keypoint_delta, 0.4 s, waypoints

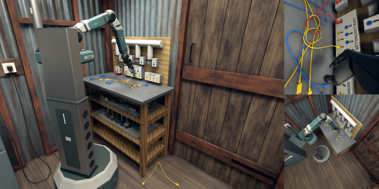R -71 387 1549, 44 87 -22, 10 19 98, 16, tips 15 25 125, 15 69 125, 6 43 74. Base. Camera 1325, 0 35 93, 100 -1 0

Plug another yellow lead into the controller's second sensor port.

R561506447432529520458516503t500500500i500499500m500500499 B500500500
